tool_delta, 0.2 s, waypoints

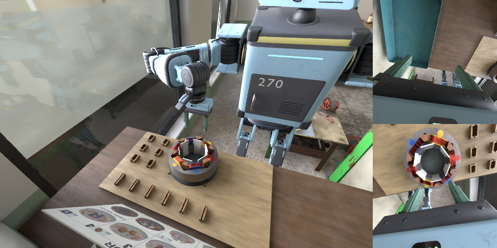R 17 425 515, -1 100 -2, -92 0 40, 67. L 556 246 102, 0 100 0, -92 0 39, 110. Base. Camera 1474, -3 63 78, 100 5 0

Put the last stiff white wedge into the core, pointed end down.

R510499479500499500503 L500501499500500500500 B500500500
